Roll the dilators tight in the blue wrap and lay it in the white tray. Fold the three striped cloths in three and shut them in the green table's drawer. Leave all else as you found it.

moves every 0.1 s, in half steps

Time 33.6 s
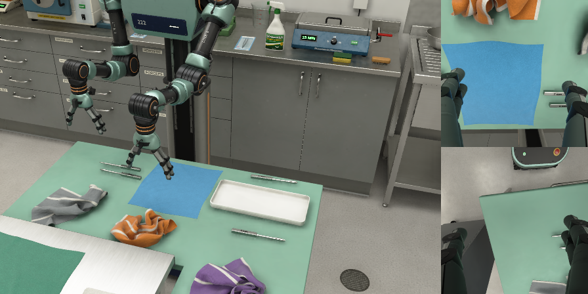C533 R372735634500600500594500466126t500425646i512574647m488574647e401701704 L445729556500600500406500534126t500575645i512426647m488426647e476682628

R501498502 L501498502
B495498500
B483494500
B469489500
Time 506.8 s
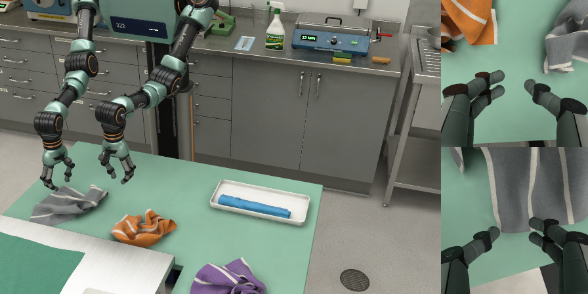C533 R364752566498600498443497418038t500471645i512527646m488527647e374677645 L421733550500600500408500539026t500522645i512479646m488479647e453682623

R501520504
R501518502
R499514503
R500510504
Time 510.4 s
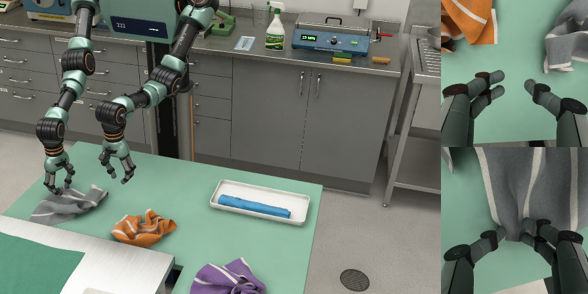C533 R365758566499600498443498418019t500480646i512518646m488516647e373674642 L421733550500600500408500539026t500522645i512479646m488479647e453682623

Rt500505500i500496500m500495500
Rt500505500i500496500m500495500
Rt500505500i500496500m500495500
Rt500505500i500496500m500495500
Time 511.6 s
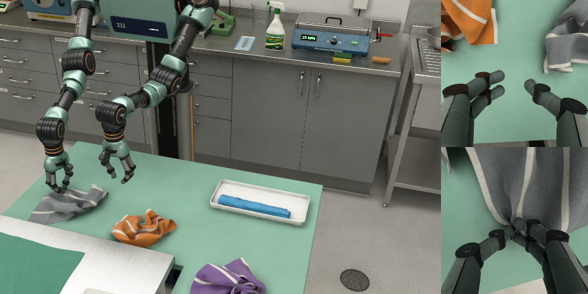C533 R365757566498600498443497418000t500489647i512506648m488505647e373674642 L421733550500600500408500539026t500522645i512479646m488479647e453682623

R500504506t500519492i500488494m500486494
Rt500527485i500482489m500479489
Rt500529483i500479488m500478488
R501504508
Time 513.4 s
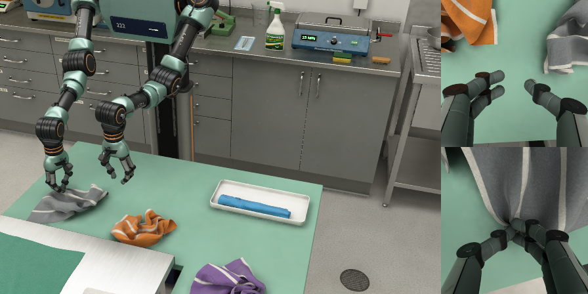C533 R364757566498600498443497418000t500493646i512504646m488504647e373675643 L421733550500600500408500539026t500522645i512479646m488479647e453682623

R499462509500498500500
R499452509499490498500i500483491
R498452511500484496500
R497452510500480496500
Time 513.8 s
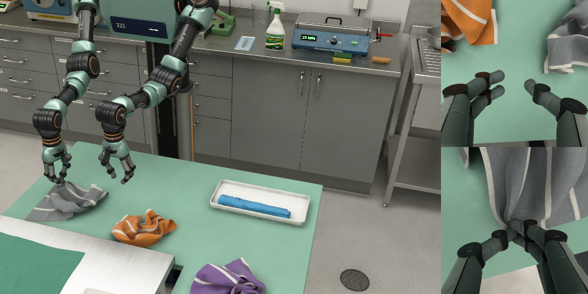C533 R364749567500600498447498415000t500494645i512502645m488503647e375679647 L421733550500600500408500539026t500522645i512479646m488479647e453682623

R496458508501480497500
R496460506501480497500
R496466508501484497500
R496476508501488497500
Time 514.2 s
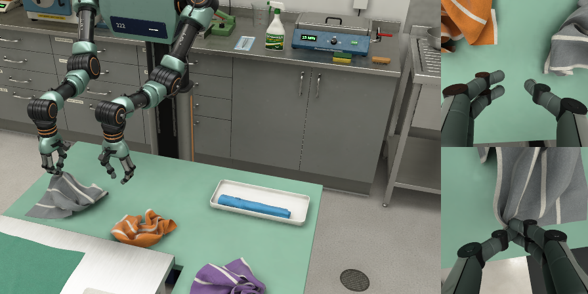C533 R363741568502600498460500408000t500494645i512501645m488503647e375680648 L420733550500600500408500539026t500522645i512479646m488479647e453682623

R498486507499492498500
hold
hold
hold
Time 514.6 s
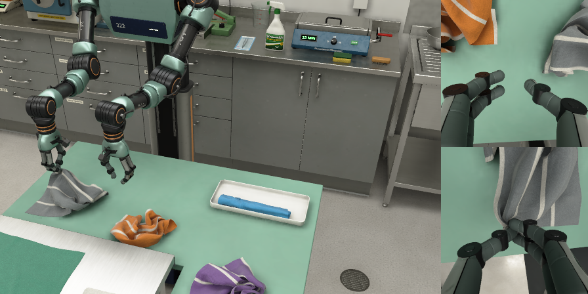C533 R363738569504600498464500407000t500494645i512501645m488503647e375681649 L421733550500600500408500539026t500522645i512479646m488479647e453682623

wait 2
R501498502 B500499500
B498491500
B494476500
B490461500
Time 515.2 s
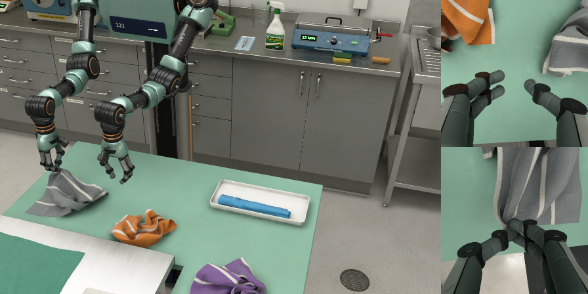C533 R361739570503600499464500407000t500494645i512501645m488503647e371680651 L419733551499600501408499539026t500522645i512479646m488479647e450682625

B489453500
B489453500
B491464500
B495479500
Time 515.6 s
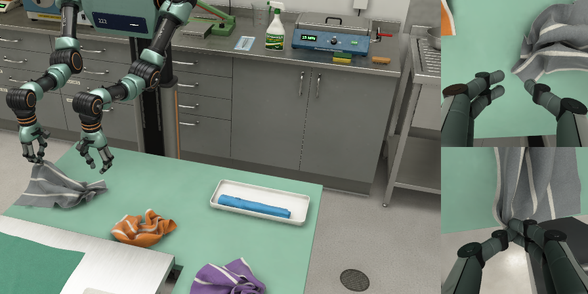C533 R343739581504600498464500407000t500494645i512501645m488503647e355680661 L401732563500600500408500540026t500522645i512479646m488479647e434682635

hold
hold
hold
hold
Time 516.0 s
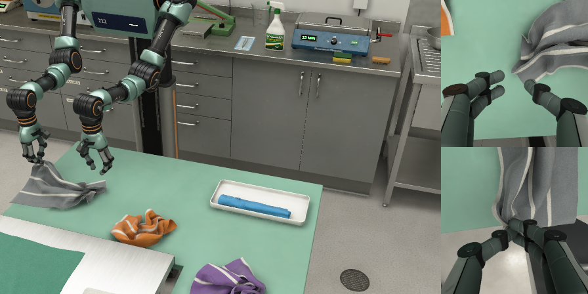C533 R344739581503600499464500407000t500494645i512501645m488503647e354680661 L401733562499600500408499539026t500522645i512479646m488479647e433682635

R489498511500500500500
hold
hold
hold
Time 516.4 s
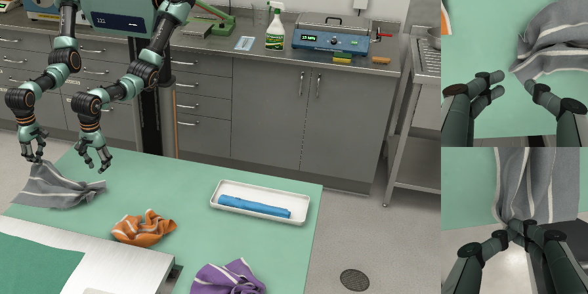C533 R341739582503600499464500407000t500494645i512501645m488503647e354680662 L399732564500600500408500539026t500522645i512479646m488479647e432682636

hold
hold
hold
hold
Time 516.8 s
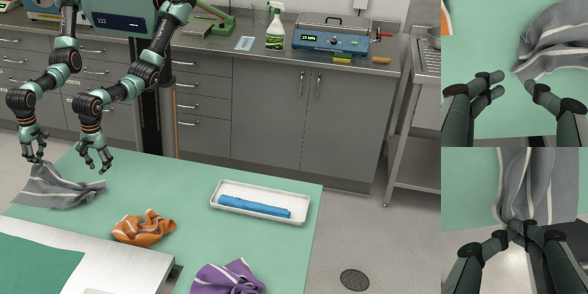C533 R342739582503600499464500407000t500494645i512501645m488503647e354680661 L400733563500600500408500539026t500522645i512479646m488479647e433682636

hold
hold
hold
hold
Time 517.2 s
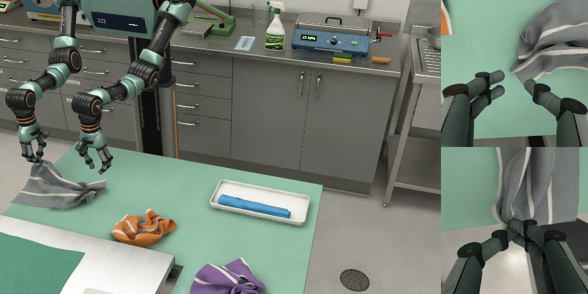C533 R342739582503600499464500407000t500494645i512501645m488503647e354680661 L400733563500600500408500539026t500522645i512479646m488479647e433682636

R500498500
R499498496 B497499500
R498498490 B493499500
R497496486 B490499500
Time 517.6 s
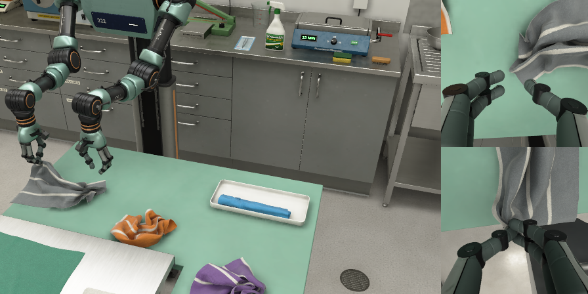C533 R342739581503600499464500407000t500494645i512501645m488503647e354679661 L400733564500600500408500539026t500522645i512479646m488479647e433682637

R496494484 B488498500
R497496480 B487498500
R497496480 B488498500
R495498481 B490498500
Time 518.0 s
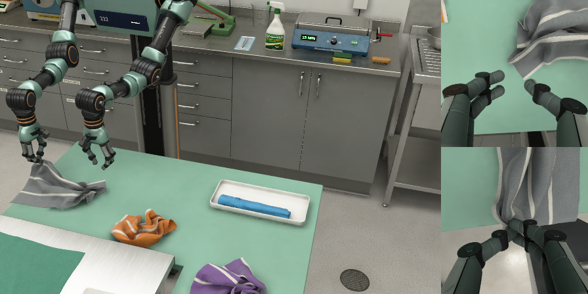C533 R342738582503600499464500407000t500494645i512501645m488503647e352674662 L401732570500600500408500539026t500522645i512479646m488479647e434682642

R497498486 B493499500
R498498494 B497500500
hold
hold
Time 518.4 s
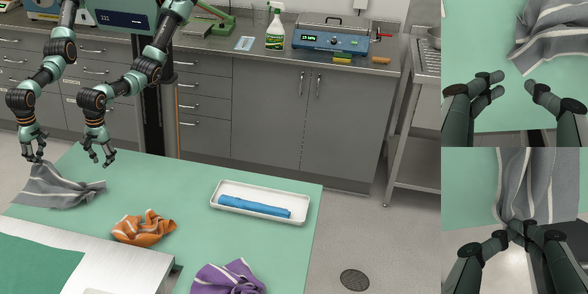C533 R342739582503600499464500407000t500494645i512501645m488503647e351671661 L401733572500600500408500539026t500522645i512479646m488479647e434682644

hold
hold
hold
L501498504500502500500t500502500i500498500m500498500
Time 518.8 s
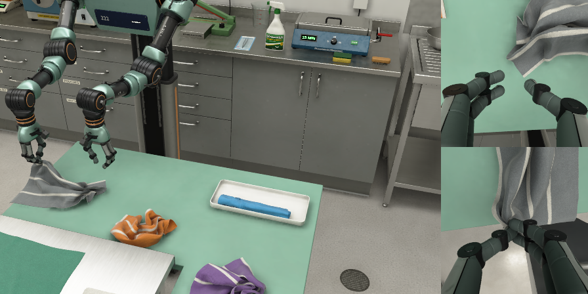C533 R342739582503600499464500407000t500494645i512501645m488503647e351671661 L401733571500600500408500539026t500522645i512479646m488479647e434682644

L501500502500504500500
L501502502500508500500
L499502503500512500500
L499504503500518500500
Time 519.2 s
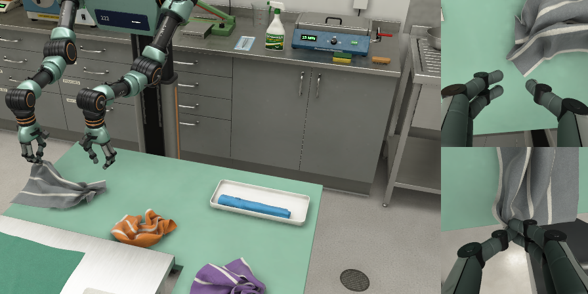C533 R342739582503600499464500407000t500494645i512501645m488503647e351671661 L401733571500600500410500543030t500524645i512477647m488477647e434682644

L497506503498522501500
L498508505498526501500
L498510505499526498500
L497510503499528498500
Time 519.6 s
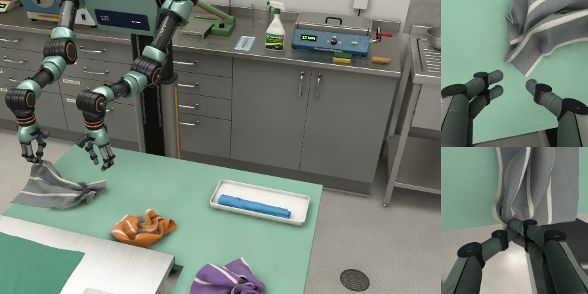C533 R342739582503600499464500407000t500494645i512501645m488503647e351671661 L400735572500600500418500558030t500524645i512477647m488477647e434682644

L497510503500528500500
L498510505498528501500
L498510505498526501500
L497508503500528500500
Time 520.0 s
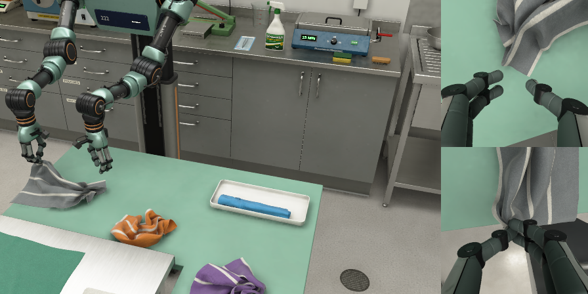C533 R342739582503600499464500407000t500494645i512501645m488503647e351671661 L400738572500600499432501573030t500524645i512477647m488477647e433682645

L497508503500528500500
L497508503500528500500
L498510505500528500500
L497508503497526499500
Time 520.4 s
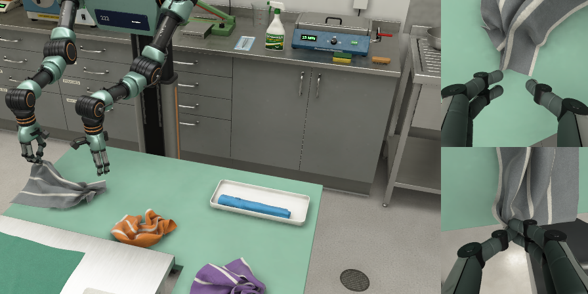C533 R342739582503600499464500407000t500494645i512501645m488503647e351671661 L399740572500600499451501587030t500524645i512477647m488477647e433682645

L500508504497522499500
L500506504500520500500
L501504504500516500500
L501502502500510500500
